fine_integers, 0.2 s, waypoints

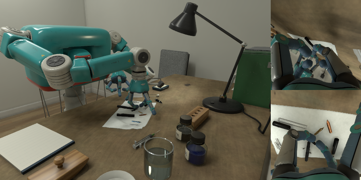R 499 15 21, -1 0 -100, -23 -97 0, 5, tips 0 -9 111, 95 0 109, 0 9 111, -93 0 111. L 349 50 37, 54 -46 -70, -55 44 -71, 6, tips 0 0 123, 20 0 91, 0 -19 91, -19 0 91. Camera 930 -500 315, -63 72 -31, 75 66 -1
49914,1546,2067,-31197,3583,85,499,0,-943,11135,9510,0,10946,0,896,11085,-9346,0,11099,34858,5037,3685,-11272,23824,-9972,576,0,-13,12323,1951,0,9084,0,-1929,9098,-1950,0,9088

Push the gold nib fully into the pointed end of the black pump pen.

50070,1554,2007,-31132,3821,96,546,0,-1006,11051,9614,0,10836,0,939,11112,-9605,0,10840,34871,5043,3669,-11227,23906,-9917,641,0,74,12356,1893,0,9128,0,-1984,9136,-1891,0,9130
